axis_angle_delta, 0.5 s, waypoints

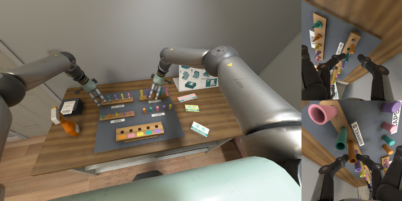R 706 -143 120, 5 26 -96, -94 33 4, 16, tips 0 -16 145, 23 103 129, 0 17 147, -23 103 129. L 705 254 134, 5 -27 -96, 94 34 -4, 29, tips 0 24 145, 23 -102 129, 0 -22 147, -23 -102 129. Base. Camera 133 -13 713, 62 -11 -78, -17 -98 0

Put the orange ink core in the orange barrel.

right position: -0.7 0.6 5.2; gripper: 0.0; thumb: 0.0 1.0 -0.5; index: 0.0 -0.9 0.7; middle: 0.0 -1.6 -0.7; ring: 0.0 -0.9 0.7
left position: 0.0 0.0 0.0; gripper: 2.9; thumb: 0.0 0.0 0.0; index: 0.0 -0.1 0.0; middle: 0.0 0.0 0.0; ring: 0.0 -0.1 0.0
base: 0.0 0.0 0.0
